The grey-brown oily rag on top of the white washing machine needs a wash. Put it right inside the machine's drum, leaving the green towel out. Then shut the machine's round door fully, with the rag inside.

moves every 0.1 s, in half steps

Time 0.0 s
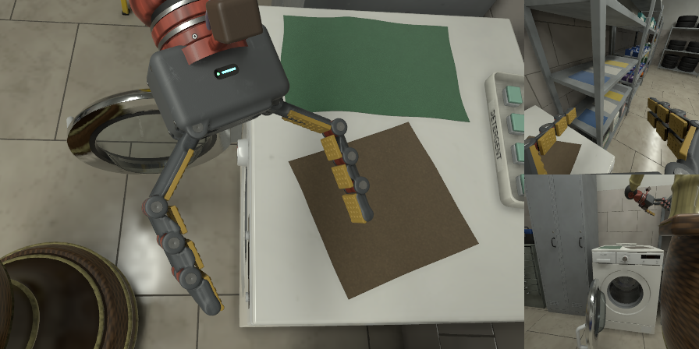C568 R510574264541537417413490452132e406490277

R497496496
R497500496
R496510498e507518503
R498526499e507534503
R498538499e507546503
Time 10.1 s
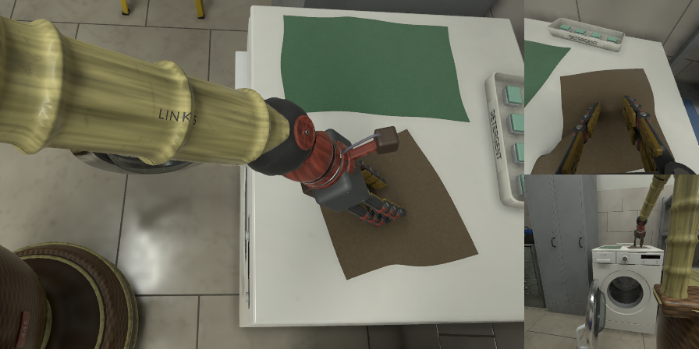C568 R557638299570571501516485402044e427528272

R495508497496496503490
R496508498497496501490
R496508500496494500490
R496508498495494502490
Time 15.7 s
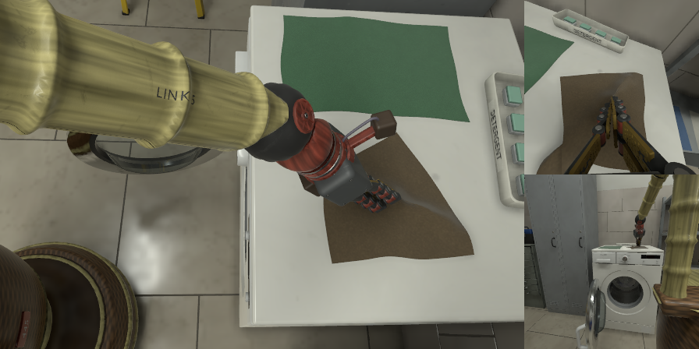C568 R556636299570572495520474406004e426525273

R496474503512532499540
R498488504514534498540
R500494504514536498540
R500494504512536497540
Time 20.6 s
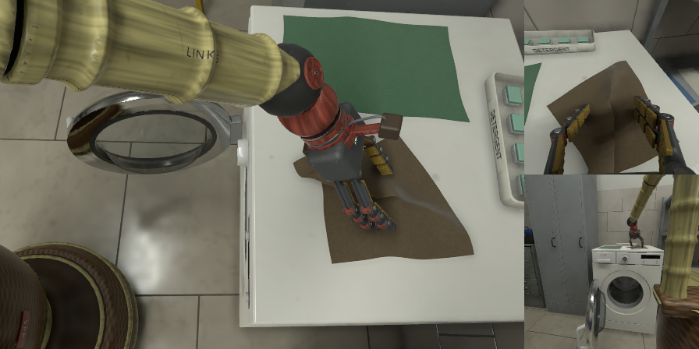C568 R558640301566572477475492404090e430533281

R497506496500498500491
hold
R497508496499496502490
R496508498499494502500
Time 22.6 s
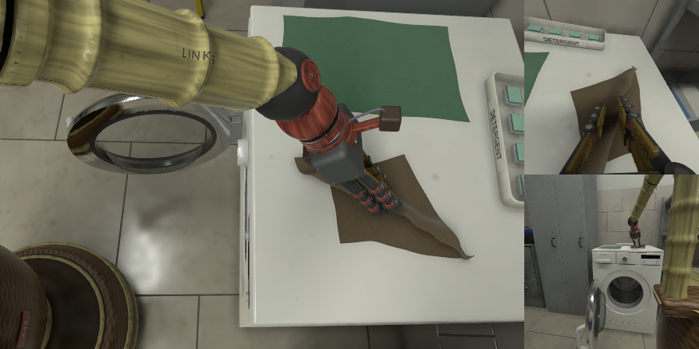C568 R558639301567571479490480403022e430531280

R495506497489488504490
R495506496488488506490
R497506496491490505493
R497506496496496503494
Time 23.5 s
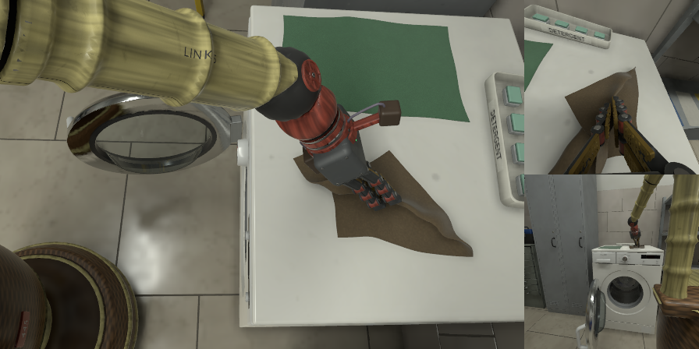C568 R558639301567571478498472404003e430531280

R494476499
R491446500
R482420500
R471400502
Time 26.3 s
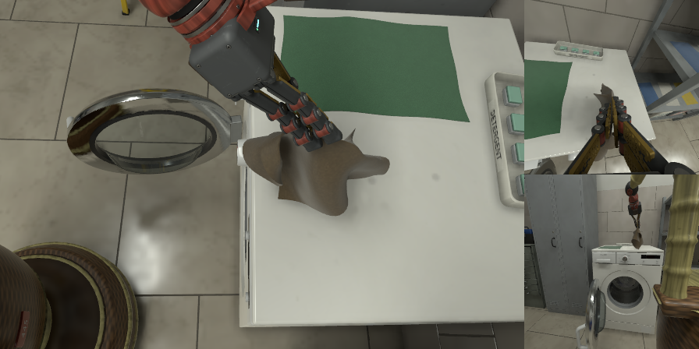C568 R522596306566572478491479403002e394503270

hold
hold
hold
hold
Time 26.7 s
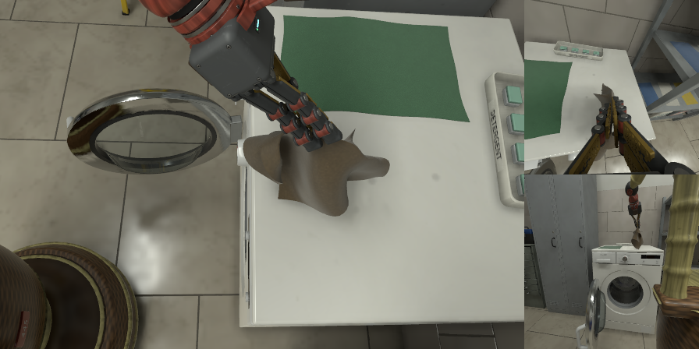C568 R522596306566572478491479403002e394503270

hold
hold
hold
hold
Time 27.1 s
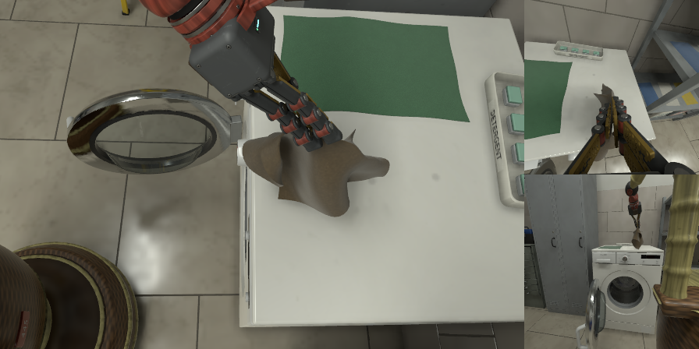C568 R522596306566572478491479403002e394503270

hold
hold
hold
hold
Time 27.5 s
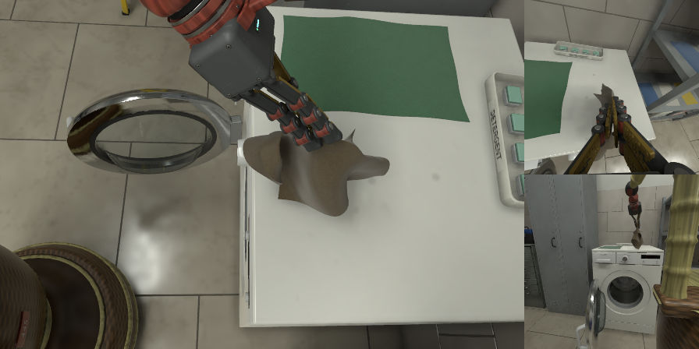C568 R522596306566572478491479403002e394503270

hold
R485496499500498500500
R469498501501496498500
R439498502504496497500
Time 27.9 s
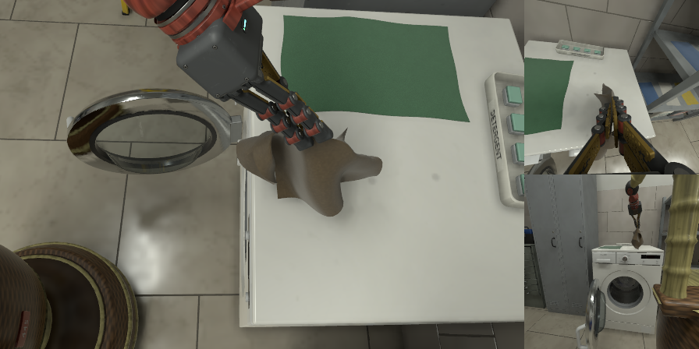C568 R518596306567571480493479402002e391503269

R412500505504494497500
R393500507503492499500
R387504509503492499500
R387510509504492500500
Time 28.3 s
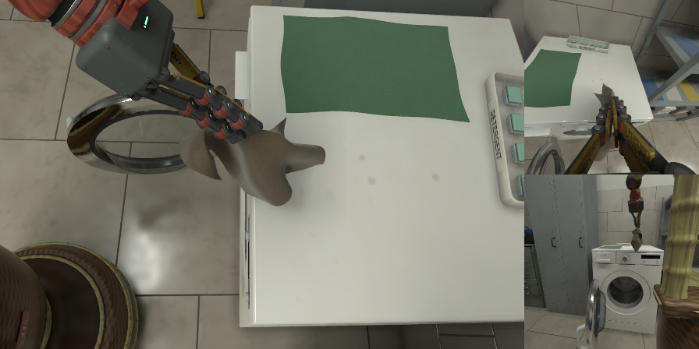C568 R496597308570570485497482402002e376500262

R387518509503490499500
R390530508503490499500
R396546509504490497500
R412568509504490497500
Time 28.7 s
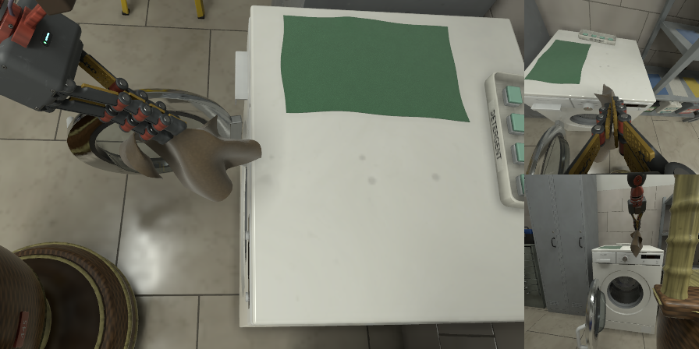C568 R474605310573568492504484401002e364500253

R428586508502490496500
R449600509502490496500
R465608508502492496500
R482612505502492496500
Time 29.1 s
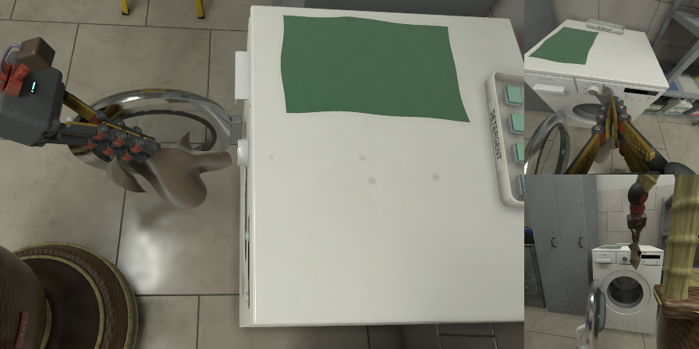C568 R465626313576565497509484402002e365506255

R492612503501492494500
R496612503501492494500
R496612503501492494500
R498610504501494494500
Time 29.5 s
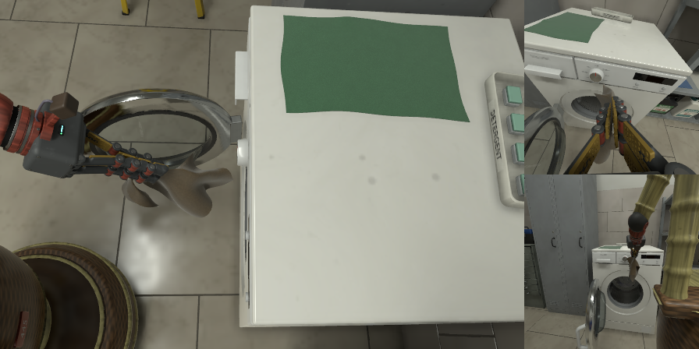C568 R465648314578562500513483402002e373519266

R498610504503494495500
R500612504503492495500
R498610504501492494500e552582569
R498608504501492494500e565574586
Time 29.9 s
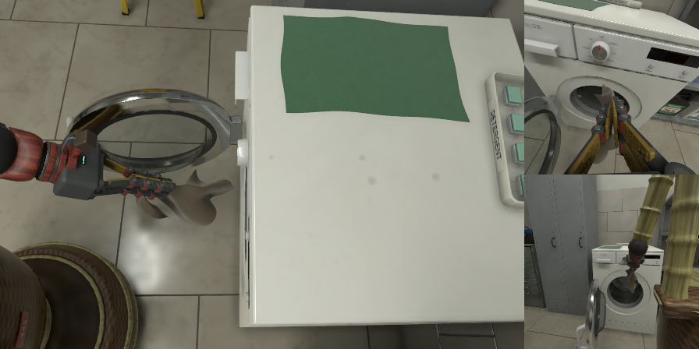C568 R465671315581558503516483403002e382536278

R500608504501492494500
R502610505503494493500
R505608504503494493500
R511604505501492494500
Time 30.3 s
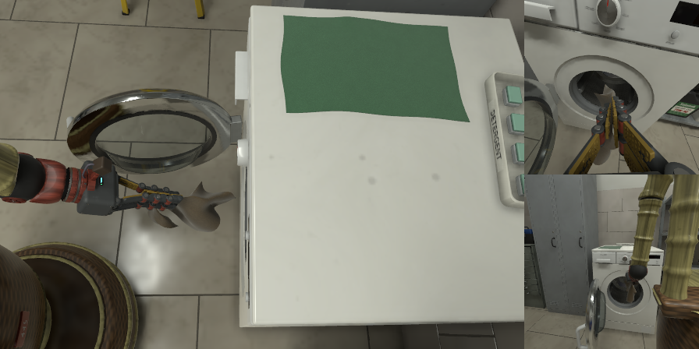C568 R466698317584554508520482404002e392556291

R522600506501492494500
R534596507503494495500
R545594508503496495500
R557586509503496495500
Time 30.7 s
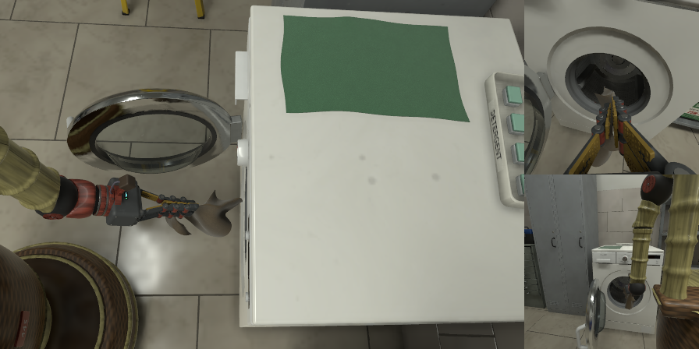C568 R473717318586551511522482404002e402578298

R566578509
R577564510502498496500
R582556510
R586550510500498496500
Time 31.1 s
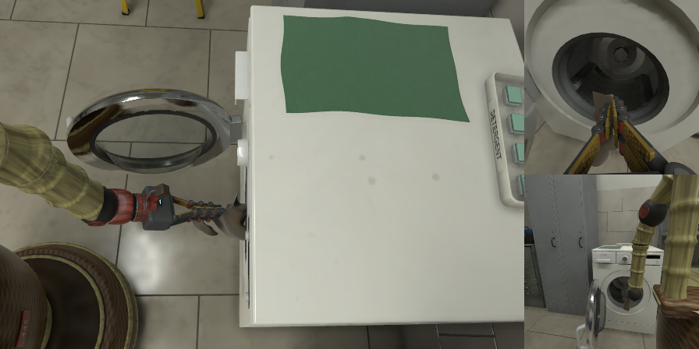C568 R490734321587548512523482404002e412596298

R588546511
R590546511501500498500
R594544511501500498500
R593544509501500498500
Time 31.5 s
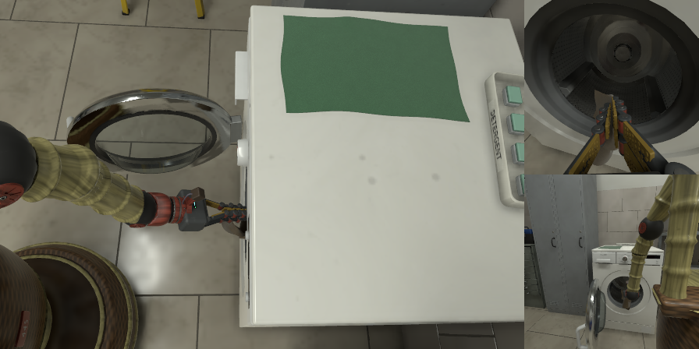C568 R506743323588546513523482404002e422610296

R593542509499500497500
R592542510499500497500
R592542510501500498500
R590540507
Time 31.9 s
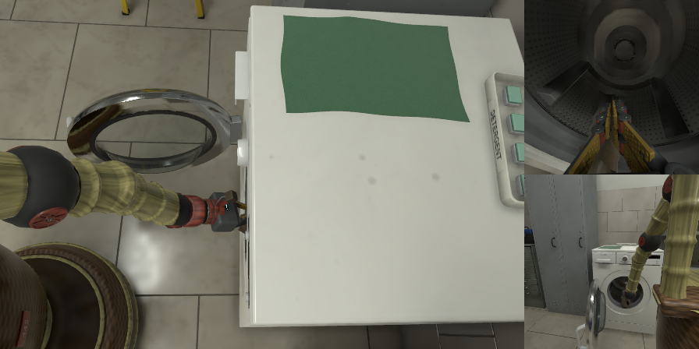C568 R528755326589545512523482404002e430625295

R585536507499500502500
R583532506498500504500
R582528505499500506500
R578530504499500506500
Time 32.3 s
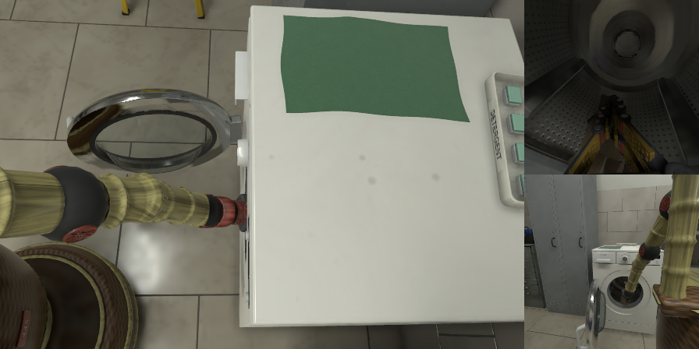C568 R545763327587548512523482404003e436638293

R573530504499500506500
R565534504
R556534502
R541532502
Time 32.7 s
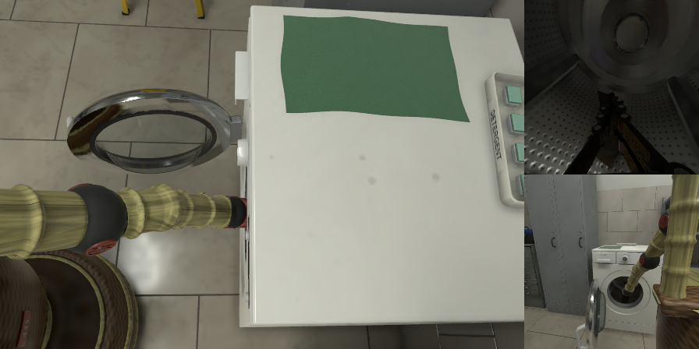C568 R556770328586550512523482404002e440651291

R530522501500498500540
R518510500500498500540
R508500497500500500540
R502494496500500500540e512498503
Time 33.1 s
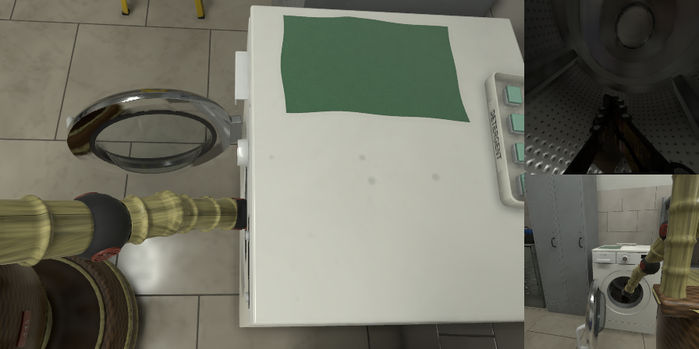C568 R560775329586550512524482405008e440659290

R501492498500500500540e511496505
R499494497500500500540e505502503
R496496498500500500536e498508499
Re498510499
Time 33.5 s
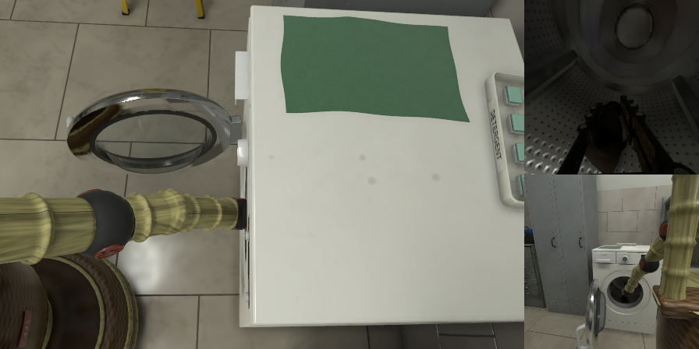C568 R560774329586550512524482405042e442657291

hold
hold
R499494497
hold
hold
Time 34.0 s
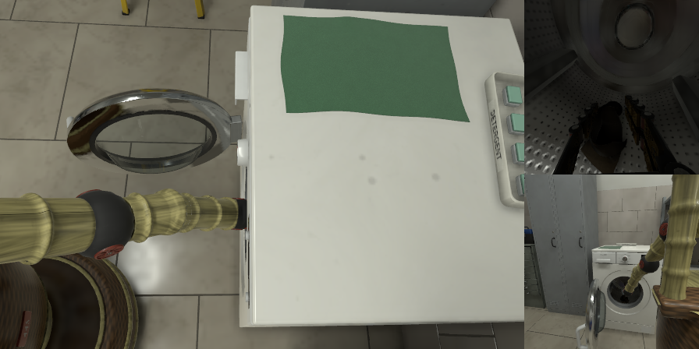C568 R560774329586550512524482405055e442657291

R490486498
R478474496
R459458494501500498500
R438450491
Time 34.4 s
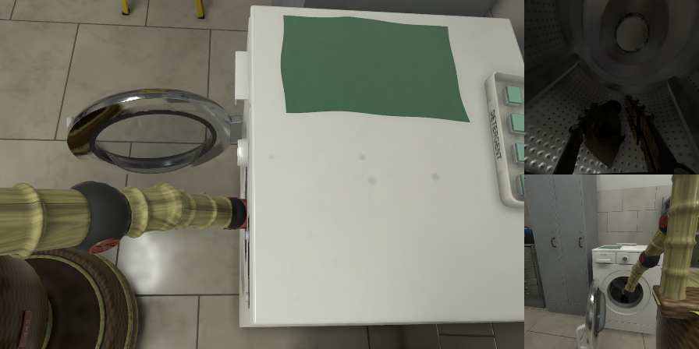C568 R554769328586550512524482405055e442650291

R421450489502500496500
R414452490
R406460489502502496500
R405458490501502494500
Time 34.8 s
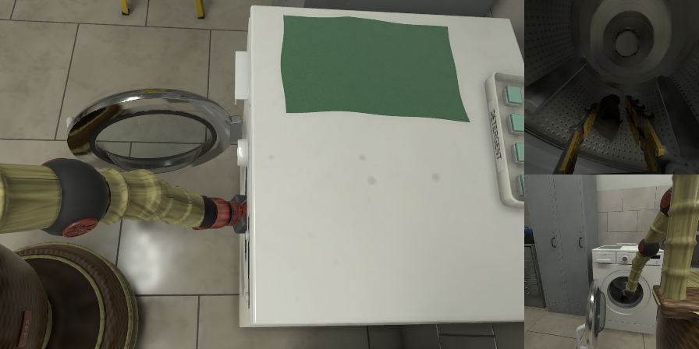C568 R539761326587548513524482404055e438633294

R401460489
R403454490499500497496
R401450489
R399448485500500500494
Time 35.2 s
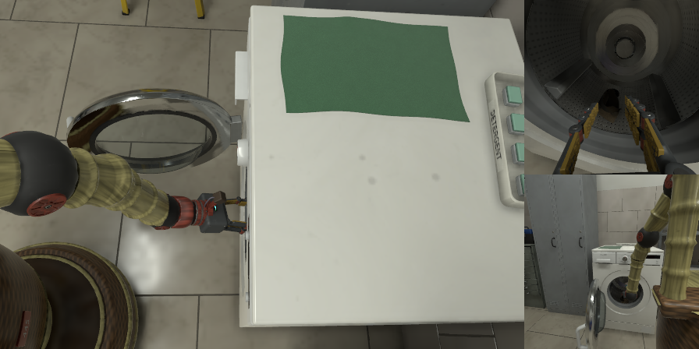C568 R515751324587547513524482405055e431620297

R399446485501502503500
R400444486501500503491
R402440491499500502500
R404436497498500504495
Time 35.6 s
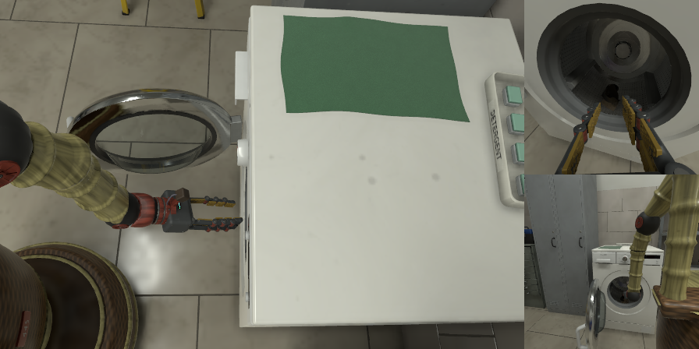C568 R497741322586549513524482405045e422604300

R409430510499498506500
R416426518499496506493
R425422529499494506500
R431418538497492505491
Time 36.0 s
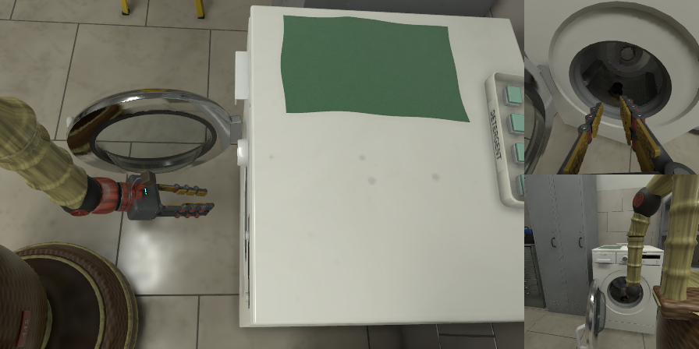C568 R479727325584553515528483405035e412586304

R437414545497492507500
R439414549498492508491
R440414551498492508500
R441414550498492508491
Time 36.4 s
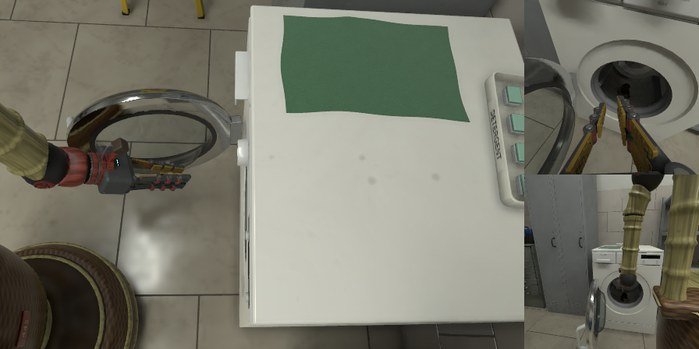C568 R465708337579558519535483408022e400567306

R443412550498492508500
R442412552498492508491
R442414552498490508500
R443414555497490507494
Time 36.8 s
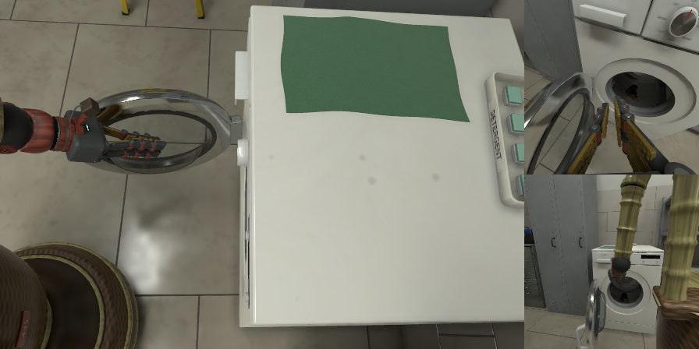C568 R453690348574563524542484410010e389548304

R445418560497492507500
R445424569498492510493
R447434579498490510500
R452442588497490507500
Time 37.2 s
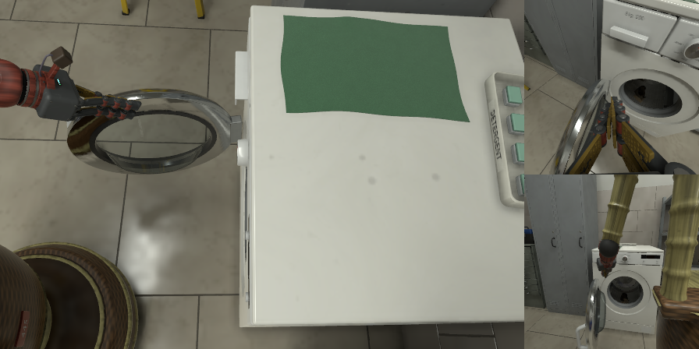C568 R443677360569567526547485413000e380534303

R458458598497490507500
R466472605498490508500
R472486611498490508500
R476498608497492505500
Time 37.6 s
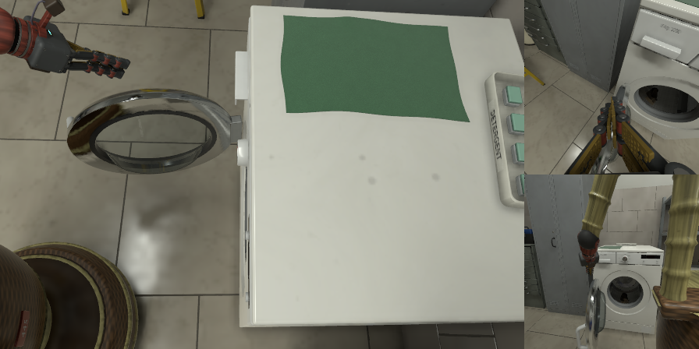C568 R435672385563572529554486417000e377531310

R481522593498492504500
R485546570500494504500
R491566538501496503500
R497572512
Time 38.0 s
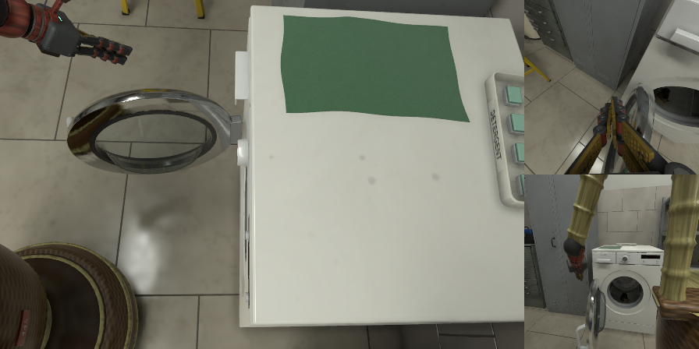C568 R432683398561574529557486419000e378540323

R498578495502498501500
R500574491
R500558491
R499536493
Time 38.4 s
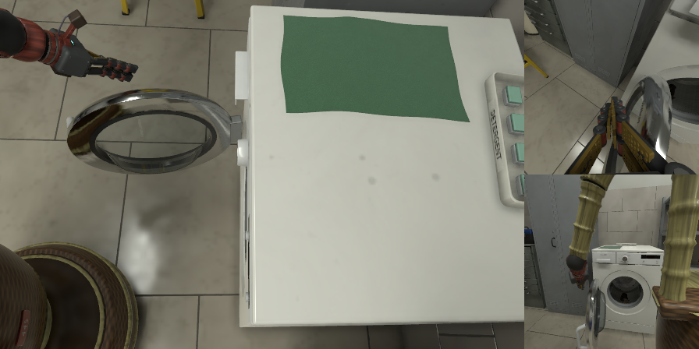C568 R432697397560574530557486419000e379552328

R500514496
hold
hold
hold
R502498486
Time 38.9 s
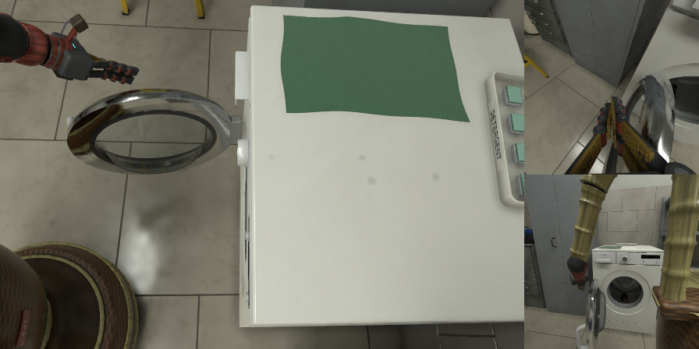C568 R433699397560574531558486419000e380554328

R505500471
R506500454
R506498441501500498500
R506498426500502496500
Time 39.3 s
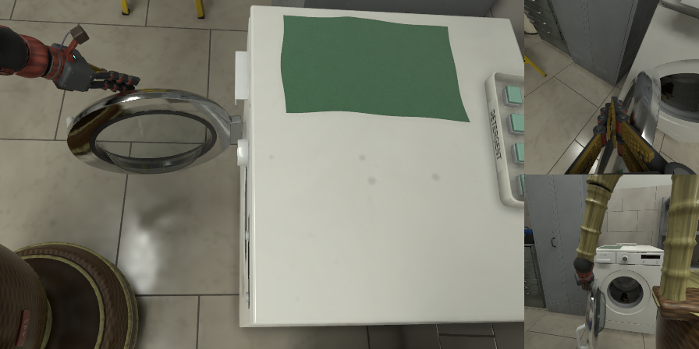C568 R434699391560574531558487419000e381553324

R508500413501504494500
R511498410503506495500
R515498412502510496500
R523498414501512498500
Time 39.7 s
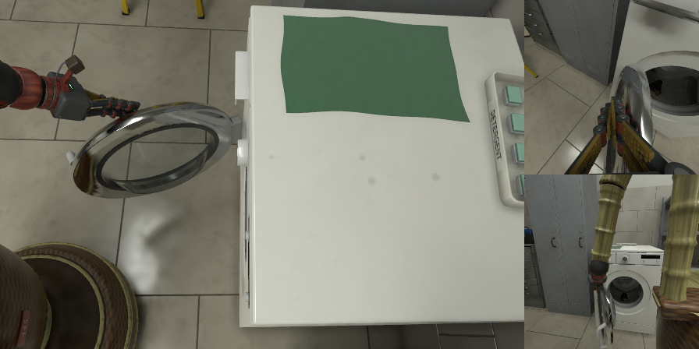C568 R437699371564571529554486417000e382551317

R527498415500514500500
R532498418498516499500
R538496420499516497500
R542496425499516497500
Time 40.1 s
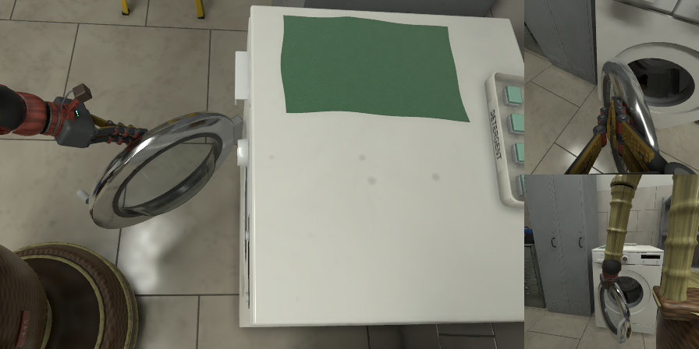C568 R444700354567571523545485412000e386550311

R547498425500518500500
R553496430500518500500
R558496434500518500500
R559496441498516499500
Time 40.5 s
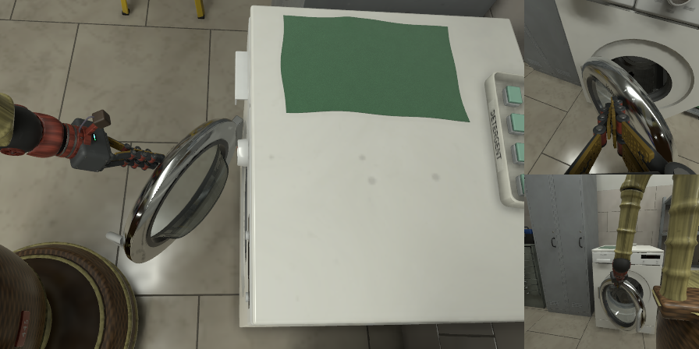C568 R453700341569571515535486408000e393549305

R560496449498516499500
R555496458499514497500
R552496465501512498500
R546496473501510498500
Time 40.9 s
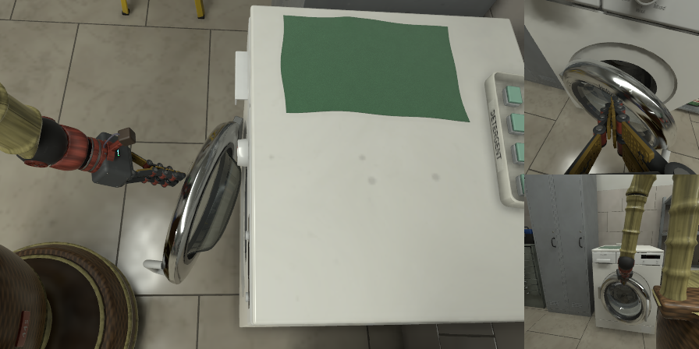C568 R467700330570571507525486404000e400550301

R543496478500510500500
R537496482498508499500
R535494486499506497500
R528496487501506498500
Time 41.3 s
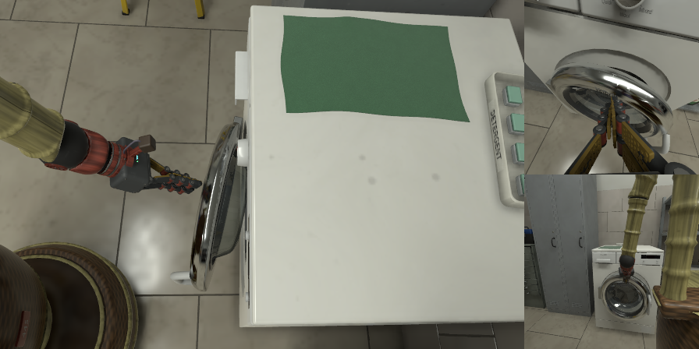C568 R476700326571571503519485403000e405551300

R526496488500506500500
R522496491500504500500
R521496492500504500500
R519496493
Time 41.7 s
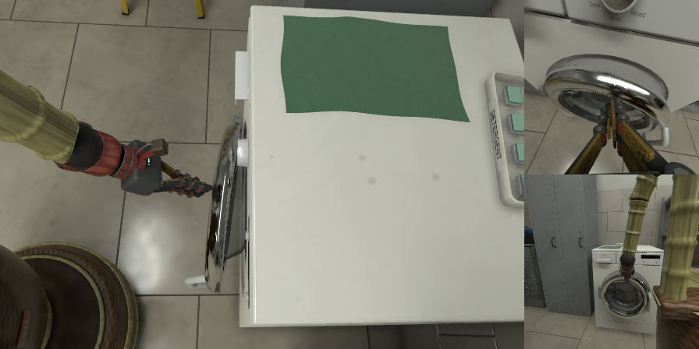C568 R481700324570571501516485402000e408551299

R518496495
R514498493
R514496493501502498500
R513496495
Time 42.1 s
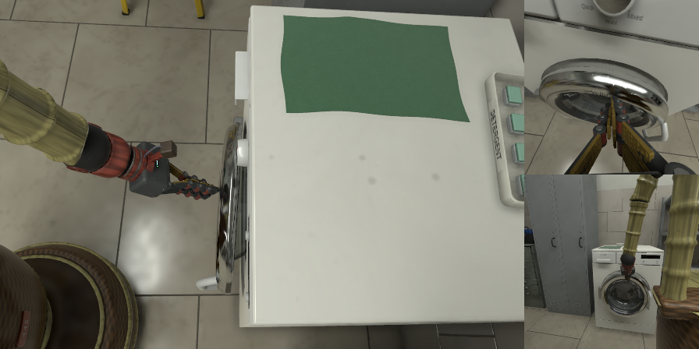C568 R485700323571571500515485402000e410552298

R512496497
R510496498500500500500
R508496497
hold
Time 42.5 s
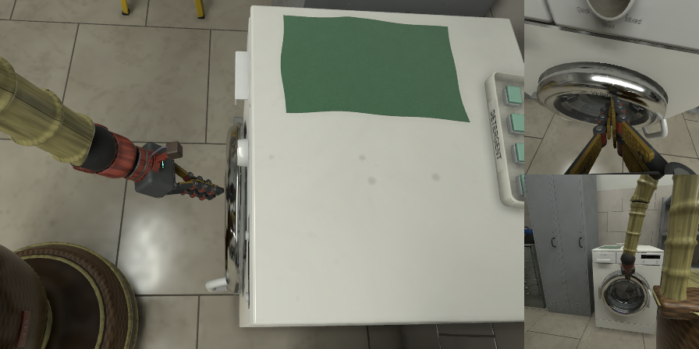C568 R487700323571571500515485402000e412552298

R501496498
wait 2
R499496497
R504496497
R508496497
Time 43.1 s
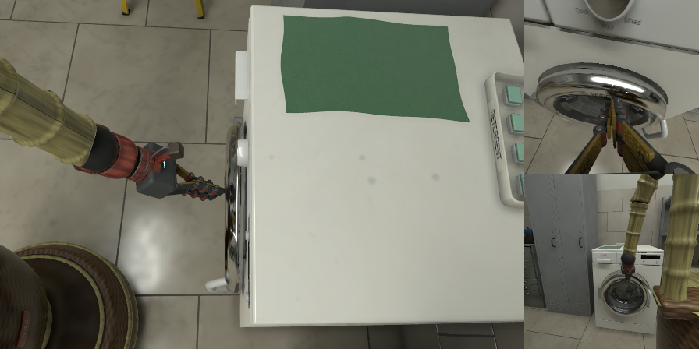C568 R488700323571571500515485402000e412552297

R512496499
R518496500
R498498499
hold
